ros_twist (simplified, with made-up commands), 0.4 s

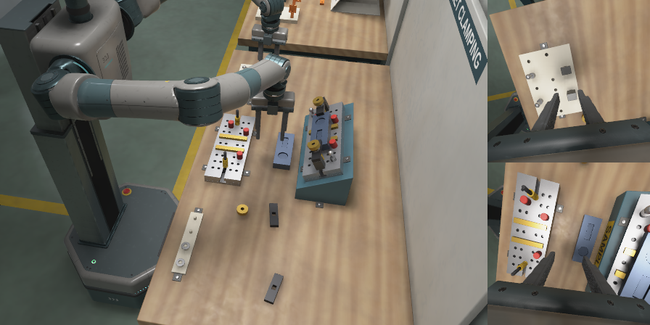R 630 -21 966, -1 -1 -100, 99 10 -1, 68. L 567 383 955, 0 0 -100, 100 -7 0, 46. Base. Camera 720 -1077 1936, -11 68 -72, 98 17 1

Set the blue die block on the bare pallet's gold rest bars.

right_twist: {linear: {x: 0.086, y: 0.080, z: -0.046}, angular: {x: -0.01, y: 0.00, z: -0.11}}
right_gripper: {position: 0.067}
left_twist: {linear: {x: 0.008, y: 0.096, z: -0.052}, angular: {x: -0.02, y: 0.00, z: 0.05}}
left_gripper: {position: 0.046}
cmd_vel: {linear: {x: 0.000, y: 0.000}, angular: {z: 0.000}}
